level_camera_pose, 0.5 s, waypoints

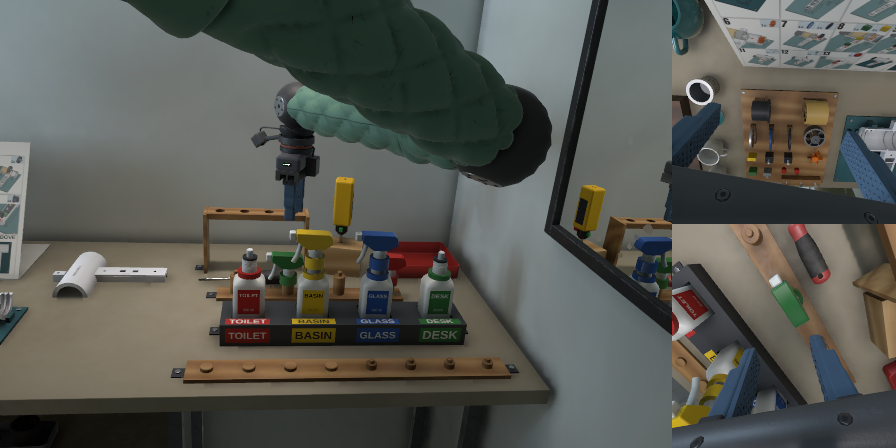R -60 380 1077, 0 100 -1, 22 1 98, 46. L -960 277 1051, 0 100 0, 100 0 -8, 110. Base. Camera 1383, 2 35 94, 100 -7 0
R485595519500600499522501598046 L260569513500600500600500492110 B500500500

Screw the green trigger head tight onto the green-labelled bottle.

R484615523500600500489500599046 L260569512
